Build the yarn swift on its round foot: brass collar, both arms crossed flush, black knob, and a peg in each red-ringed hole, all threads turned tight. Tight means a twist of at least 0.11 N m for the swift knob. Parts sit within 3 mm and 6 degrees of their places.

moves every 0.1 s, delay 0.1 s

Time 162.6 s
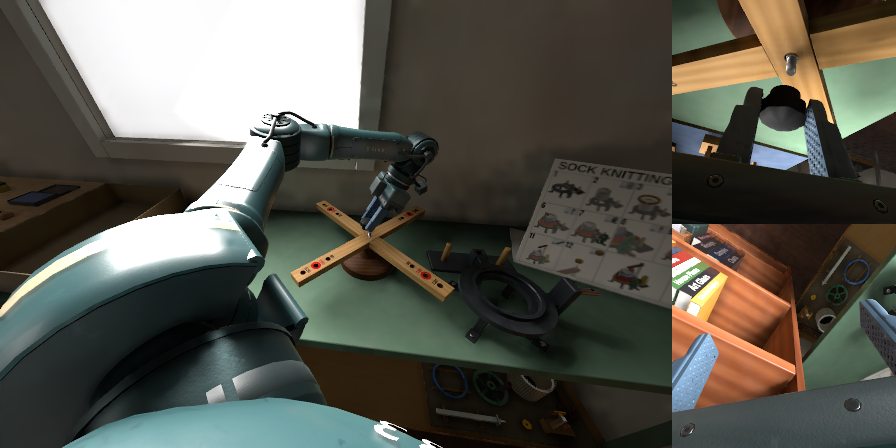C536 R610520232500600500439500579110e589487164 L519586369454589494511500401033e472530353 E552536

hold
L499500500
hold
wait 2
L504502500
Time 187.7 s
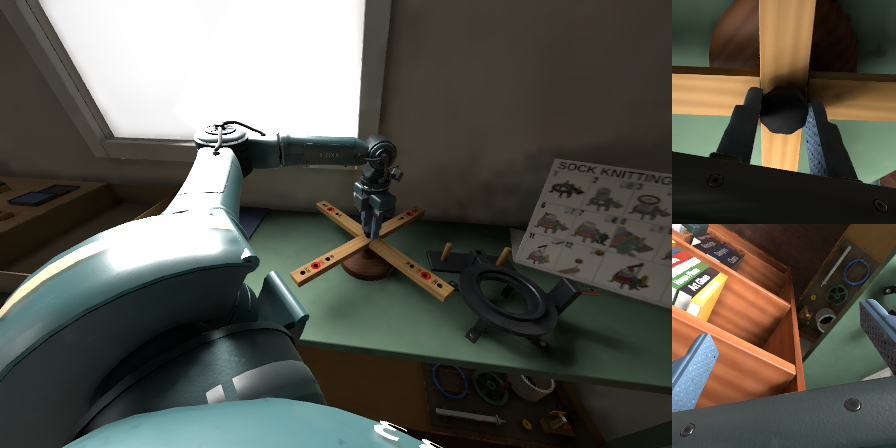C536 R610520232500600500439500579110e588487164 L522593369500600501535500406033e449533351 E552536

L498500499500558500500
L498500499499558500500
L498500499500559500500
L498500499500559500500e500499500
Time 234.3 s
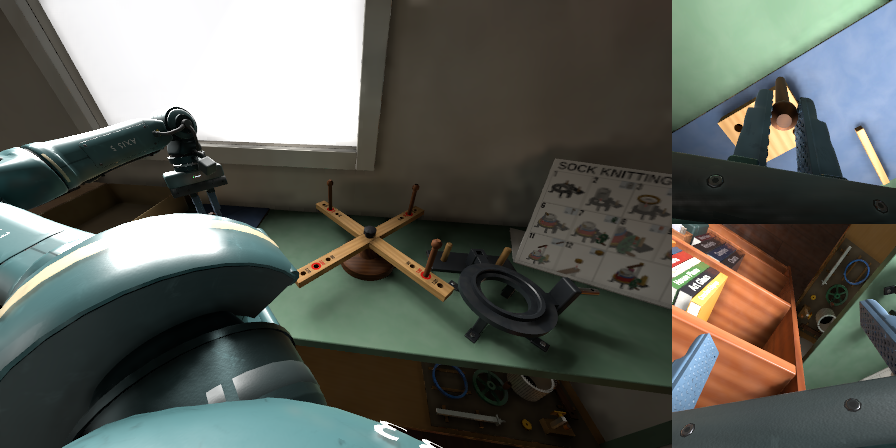C536 R610520232500600500439500579110e589487164 L426579362509599487420499439019e394532299 E552536

L552488480500517500500
L551488481499517500500e508496520
L551489481499517499500e511492523
L551490481499517499500
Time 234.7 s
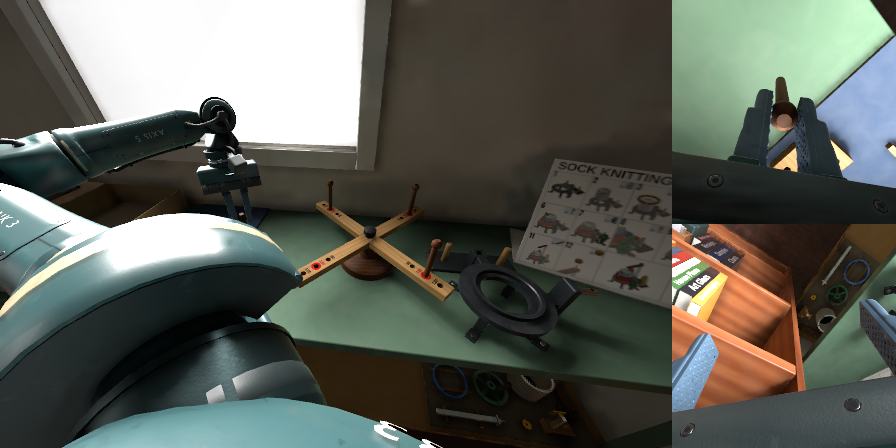C536 R610520232500600500439500579110e589487164 L449574353505599485408499462019e397528305 E552536

L552491481500517499500
L551492481500516499500
L549495482499513500500
L545498483499509500500
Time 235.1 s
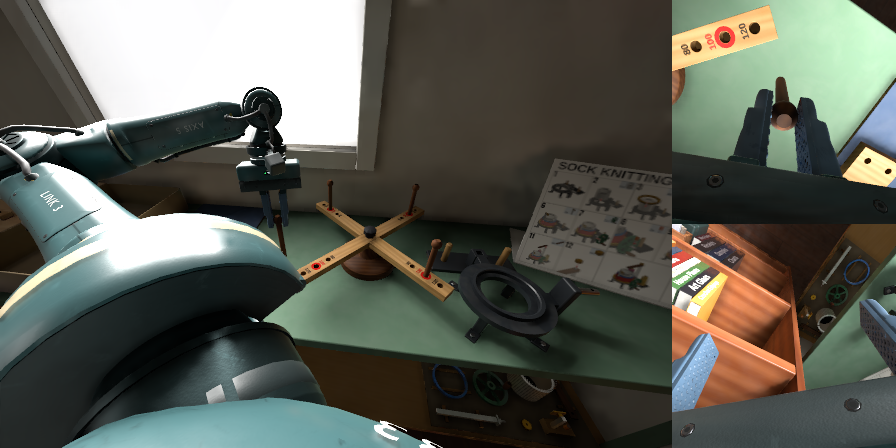C536 R610520232500600500439500579110e589487164 L471569345502599484401500486019e405529320 E552536

L534501487500505500500
L521502492
L510501497
hold
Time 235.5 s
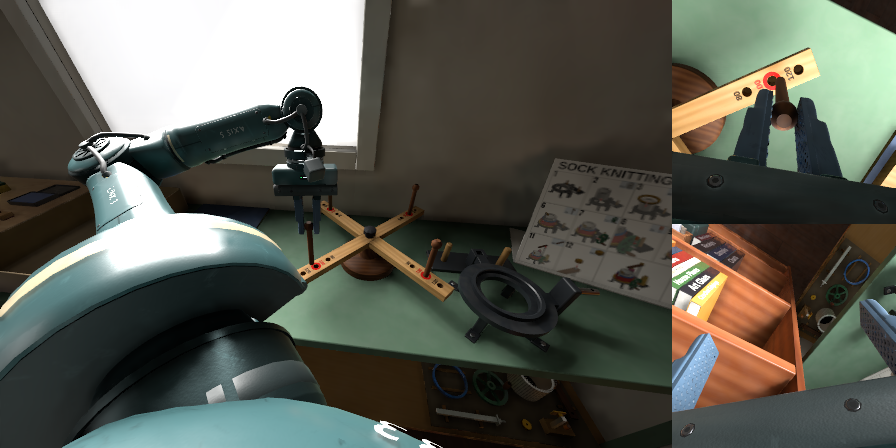C536 R610521232500600500439500579110e589487164 L486569339500599483400499495019e415535333 E552536

L501500500
L500500500
hold
L501503503
L502506506
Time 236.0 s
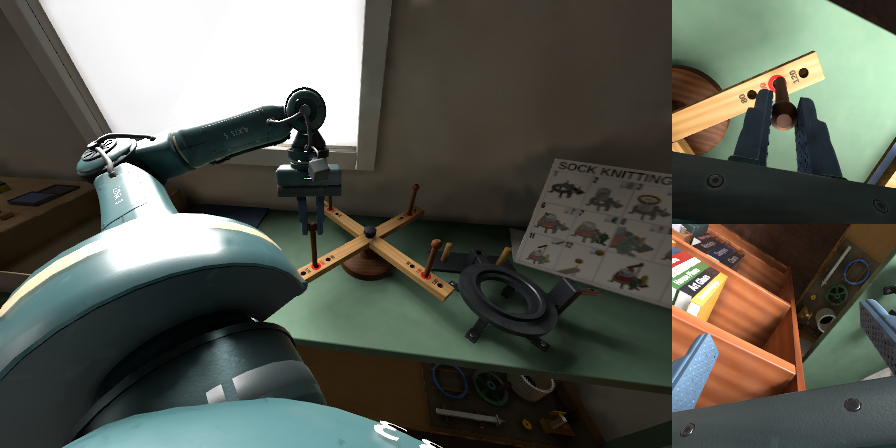C536 R610520232500600500439500579110e589487164 L487569339500599483400500495019e416535334 E552536

L501506505
L500504502
L499505499501500499500
L499508498501500498500
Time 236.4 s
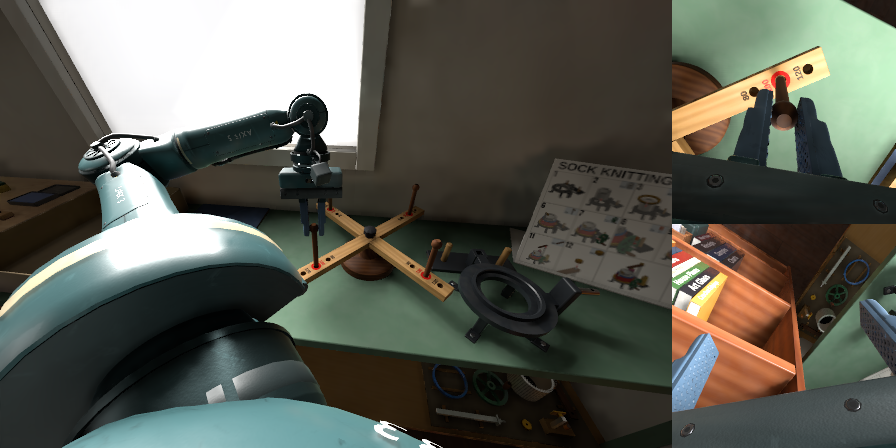C536 R610520232500600500439500579110e589487164 L488572341500599483400500495019e416535333 E552536

L498510498501500497500
L498511499502500497500
L499507499
hold
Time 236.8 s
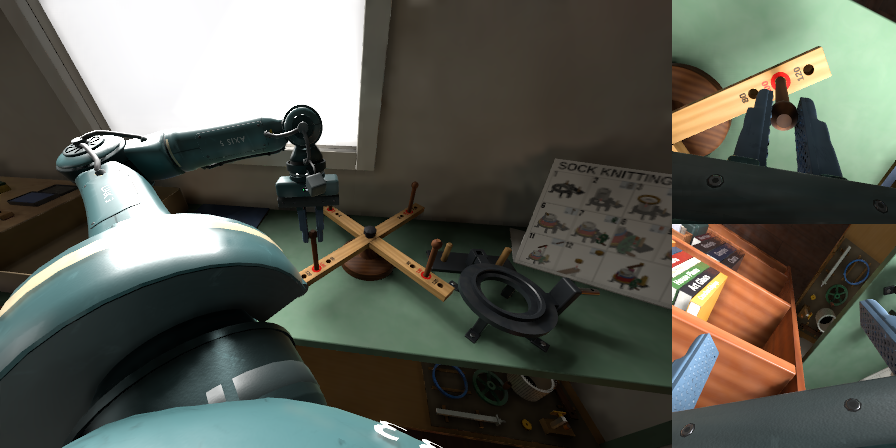C536 R610520232500600500439500579110e589487164 L487576340504599485400503495019e413533330 E552536

L500501500
hold
L500501500
L500504500
L500508500
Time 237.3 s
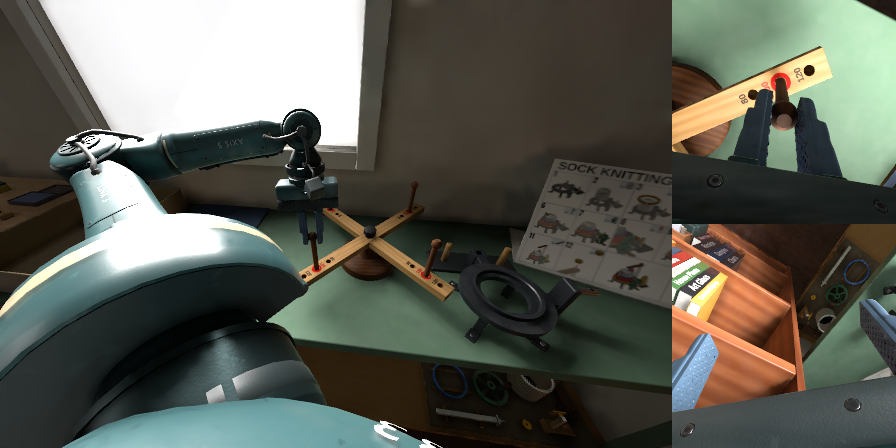C536 R610521232500600500439500579110e589487164 L487577340504599486400504495019e412533330 E552536

L499509499501500499500
L499507499
L500504500500500500500
L501503501499500501500
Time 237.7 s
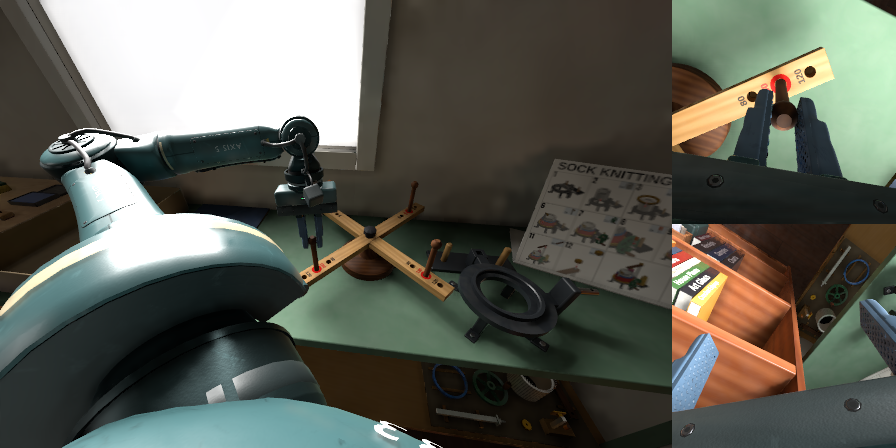C535 R610521232500600500439499579110e589487164 L487579340505599487400505495019e411532329 E552536

L502499502498500502500
L502494502497500503500
L503491503497500504500
L503491502498500503500
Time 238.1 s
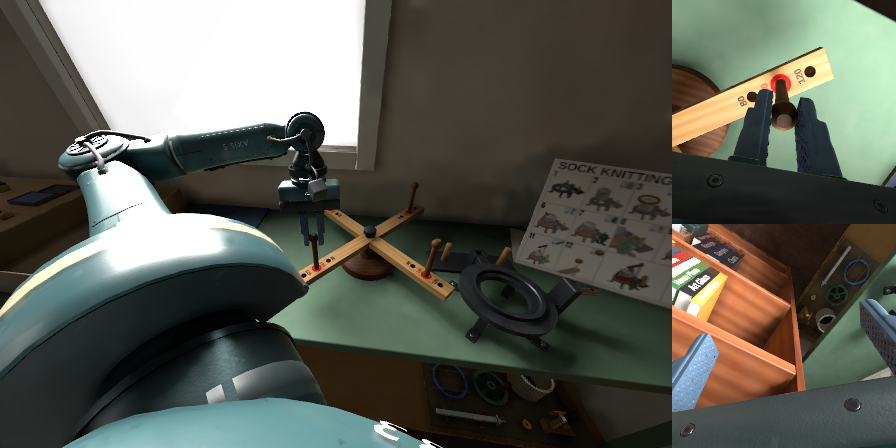C536 R610520232500600500439500579110e589487164 L488577340502599484400501495019e413533331 E552536

L502495501499500502500
hold
hold
L499502500501500499500
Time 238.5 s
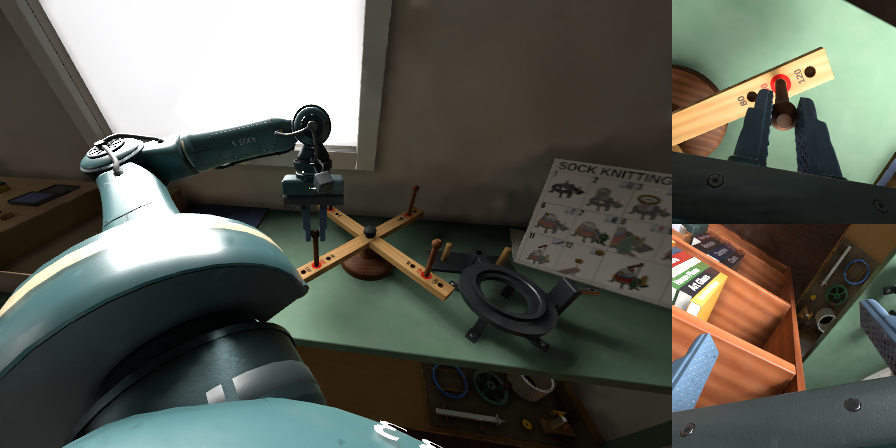C536 R610520232500600500439500579110e589487164 L488575341499598482400498495019e417535334 E552536

L499503499501500498522
hold
L500501500
hold
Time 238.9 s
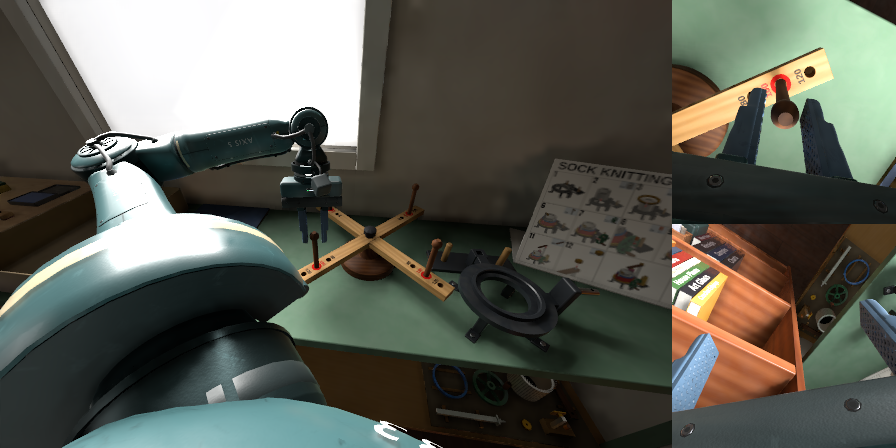C536 R610520232500600500439500579110e589487164 L488576340501599483400500495033e415534333 E552536

hold
hold
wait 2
L500483500
L499468500
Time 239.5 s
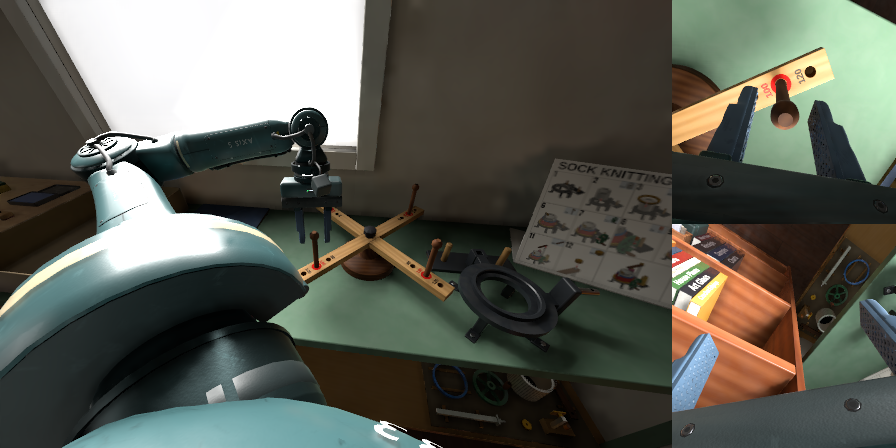C536 R610520232500600500439500579110e589487164 L488576340501599483400500495041e415534333 E552536

L496473500
L492485501
L485486502
L478482503
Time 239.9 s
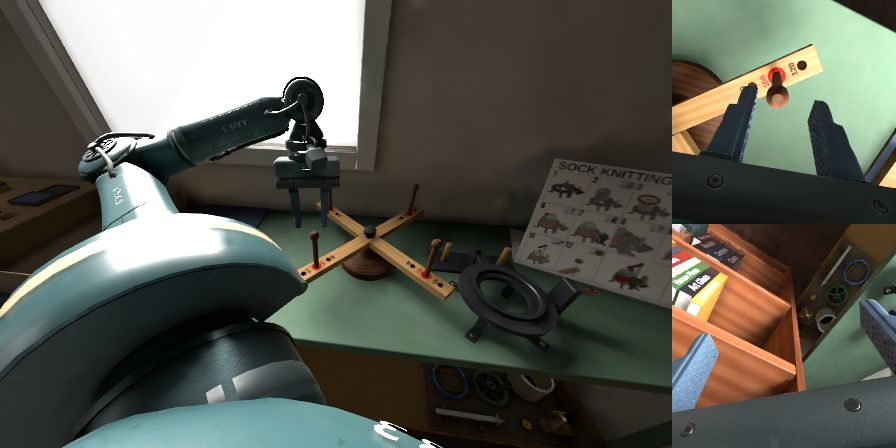C536 R610521232500600500439500579110e589487164 L486566341501599483400500495041e416535334 E552536

L475480503
L476480503e487487483
L482485502e491486486
L489491501e494492491
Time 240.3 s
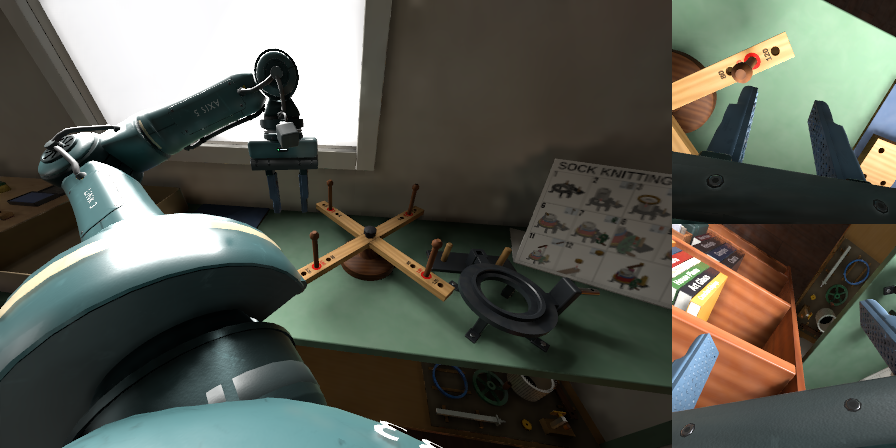C536 R610520232500600500439500579110e589487164 L476557342501599483400500495041e410531327 E552536

L495496501e497497496
Le500498499
L500500500
hold
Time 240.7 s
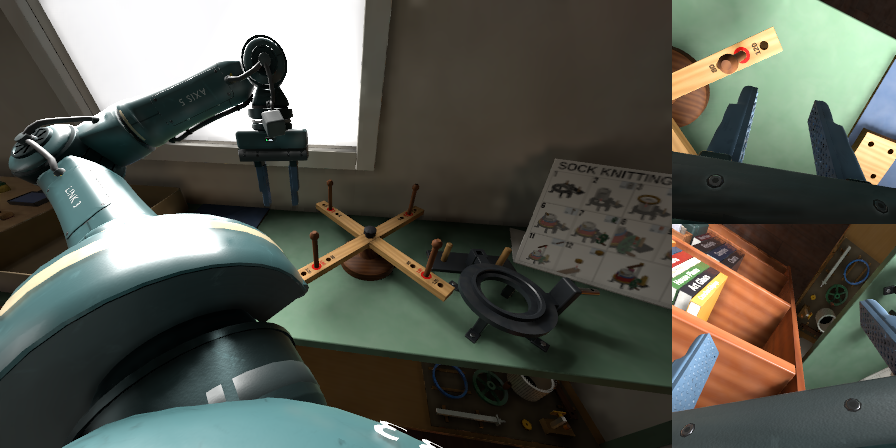C536 R610520232500600500439500579110e589487164 L473555342501598483400500495041e408528324 E552536

hold
hold
hold
hold
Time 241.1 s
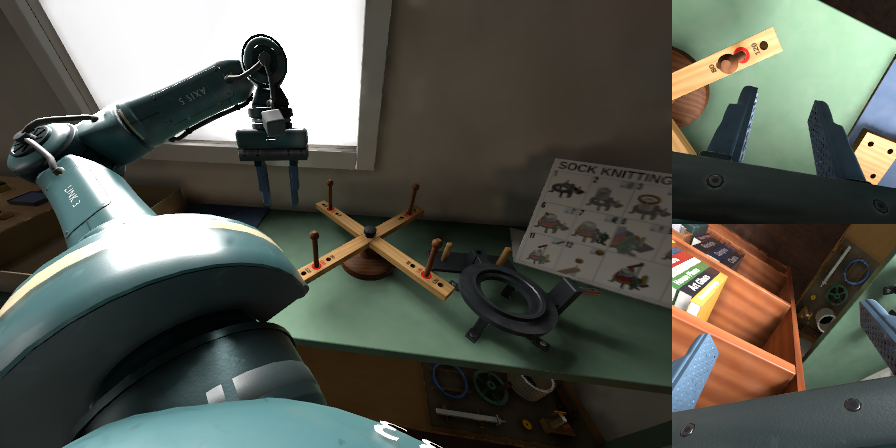C536 R610520232500600500439500579110e589487164 L473555342501598483400500495041e408528324 E552536

hold
hold
hold
hold
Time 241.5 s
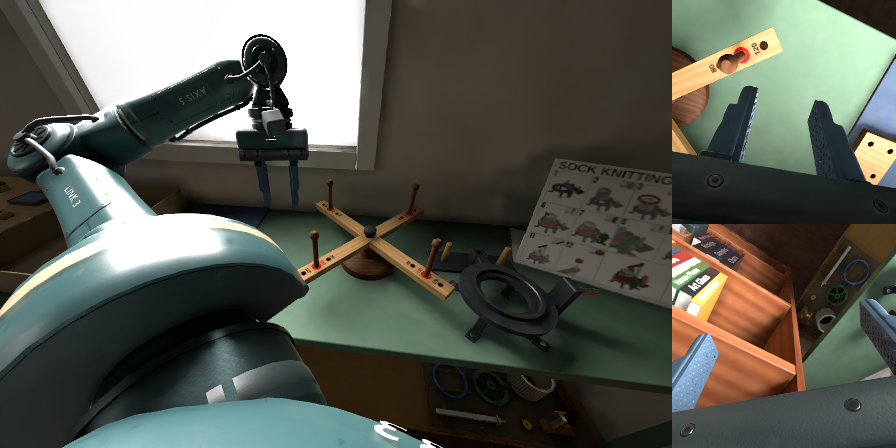C536 R610520232500600500439500579110e589487164 L473555342501598483400500495041e408528324 E552536

done
